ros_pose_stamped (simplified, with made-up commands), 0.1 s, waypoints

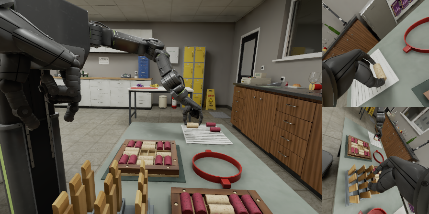R 452 -300 243, 0 0 -100, 34 94 0, 15, tips 12 20 104, 13 60 105, 5 36 62, -9 34 55, -18 32 50. L 553 240 89, 0 0 -100, -94 -33 0, 29, tips 13 -11 104, 12 -67 105, 5 -38 53, -8 -34 48, -18 -34 44. Base. Camera 652 -443 301, -33 92 -21, 94 34 2
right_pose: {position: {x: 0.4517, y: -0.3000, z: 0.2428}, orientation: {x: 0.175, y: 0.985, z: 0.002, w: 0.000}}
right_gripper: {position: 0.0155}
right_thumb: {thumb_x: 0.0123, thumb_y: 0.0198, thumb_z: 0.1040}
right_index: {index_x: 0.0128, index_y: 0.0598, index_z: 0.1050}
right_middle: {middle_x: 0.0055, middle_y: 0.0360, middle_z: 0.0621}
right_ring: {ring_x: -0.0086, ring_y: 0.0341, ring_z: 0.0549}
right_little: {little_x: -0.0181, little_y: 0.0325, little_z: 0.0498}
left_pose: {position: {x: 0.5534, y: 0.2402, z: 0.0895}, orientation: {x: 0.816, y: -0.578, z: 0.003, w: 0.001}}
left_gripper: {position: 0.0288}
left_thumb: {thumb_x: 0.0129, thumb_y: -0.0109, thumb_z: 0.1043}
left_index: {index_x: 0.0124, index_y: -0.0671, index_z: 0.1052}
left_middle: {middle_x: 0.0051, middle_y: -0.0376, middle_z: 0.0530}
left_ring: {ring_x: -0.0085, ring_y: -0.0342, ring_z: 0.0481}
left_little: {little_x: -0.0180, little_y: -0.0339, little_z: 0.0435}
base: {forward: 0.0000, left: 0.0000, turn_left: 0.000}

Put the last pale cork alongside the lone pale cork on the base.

right_pose: {position: {x: 0.4524, y: -0.3000, z: 0.2423}, orientation: {x: 0.172, y: 0.985, z: 0.002, w: 0.003}}
right_gripper: {position: 0.0147}
right_thumb: {thumb_x: 0.0125, thumb_y: 0.0212, thumb_z: 0.1041}
right_index: {index_x: 0.0125, index_y: 0.0588, index_z: 0.1050}
right_middle: {middle_x: 0.0055, middle_y: 0.0364, middle_z: 0.0618}
right_ring: {ring_x: -0.0086, ring_y: 0.0342, ring_z: 0.0550}
right_little: {little_x: -0.0175, little_y: 0.0325, little_z: 0.0492}
left_pose: {position: {x: 0.4950, y: 0.0954, z: 0.0860}, orientation: {x: 0.813, y: -0.583, z: 0.000, w: 0.002}}
left_gripper: {position: 0.0140}
left_thumb: {thumb_x: 0.0138, thumb_y: -0.0269, thumb_z: 0.1016}
left_index: {index_x: 0.0139, index_y: -0.0517, index_z: 0.1026}
left_middle: {middle_x: 0.0051, middle_y: -0.0379, middle_z: 0.0524}
left_ring: {ring_x: -0.0084, ring_y: -0.0346, ring_z: 0.0473}
left_little: {little_x: -0.0171, little_y: -0.0329, little_z: 0.0445}
base: {forward: 0.0004, left: 0.0003, turn_left: 0.000}
